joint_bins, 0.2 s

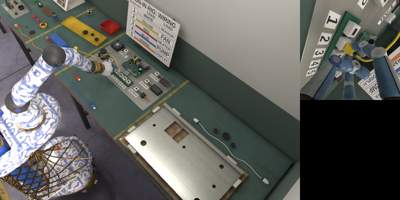R joints 25 42 28 117 21 -22 -37, 642 -6 866, 70 4 -71, 71 2 71, 23, tips 0 28 103, 16 3 147, -13 4 146. Torso joints 523. Base. Camera 86 -948 2118, 37 41 -83, 74 -67 0

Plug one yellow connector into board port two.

145 135 143 133 110 116 136 14 128 128 128 128 128 128 128 128 128 128 128 128 128
